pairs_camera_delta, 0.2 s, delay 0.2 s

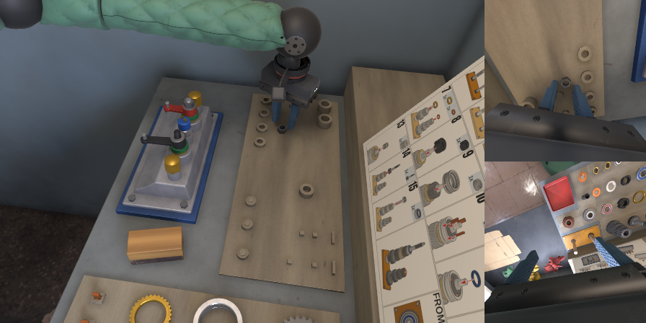R -135 382 -68, -3 65 76, 26 -73 64, 110. L 92 -93 828, -2 65 76, -83 -43 35, 29. Base. Camera 601, 2 -65 -76

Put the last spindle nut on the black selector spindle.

R: position x=+0 y=+0 z=+0 | L: position x=-1 y=+15 z=+18 | base forward=+0 left=+0 turn_left=+0.0
